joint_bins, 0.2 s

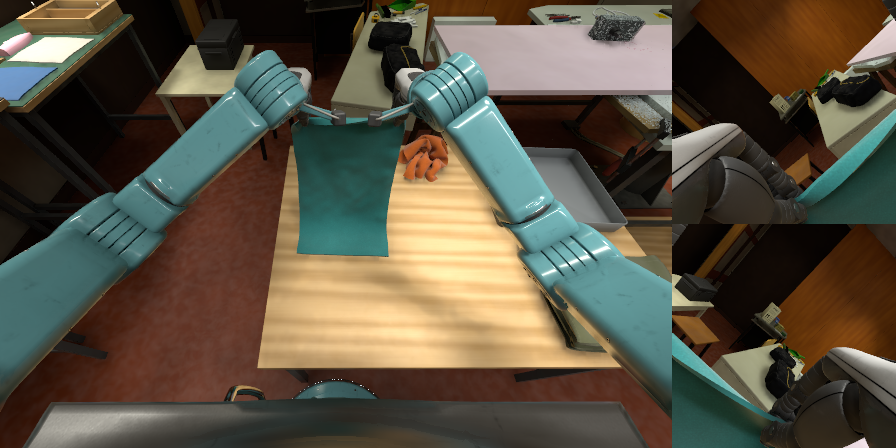R joints 55 17 -38 101 6 -83 40, 633 -127 1033, 38 -1 -93, 93 -1 38, 0, tips 17 37 125, 21 51 126, 4 49 127. L joints 64 14 -51 95 7 -83 51, 635 65 1032, 37 0 -93, -93 1 -37, 0, tips 16 -36 125, 22 -49 125, 6 -49 125. Torso joints 308. Base. Head 0 55. Camera 140 0 1353, 57 0 -82, 0 -100 0

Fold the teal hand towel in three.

131 124 127 107 130 140 125 1 128 128 128 128 128 128 128 128 128 130 124 127 106 131 142 125 0 128 128 128 128 128 128 128 128 128 128 128 128 128 128 128
